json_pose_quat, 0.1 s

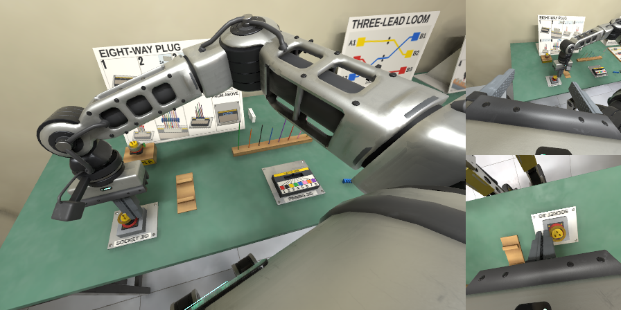R 339 86 68, -21 3 -98, 21 98 -1, 2. L 207 334 387, 72 -47 -51, -58 -81 -8, 110. Base. Head -29 50. Camera 107 -37 443, 56 -31 -77, -48 -88 0
{"right": {"position": [0.339, 0.086, 0.068], "rotation": [0.109, -0.108, -0.988, -0.005], "gripper": 0.002}, "left": {"position": [0.207, 0.334, 0.387], "rotation": [0.120, 0.820, -0.285, 0.482], "gripper": 0.110}, "base": [0.000, 0.000, 0.000], "head": [-0.500, 0.881]}

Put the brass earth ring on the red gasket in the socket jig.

{"right": {"position": [0.339, 0.086, 0.057], "rotation": [0.109, -0.108, -0.988, -0.006], "gripper": 0.000}, "head": [-0.498, 0.880]}
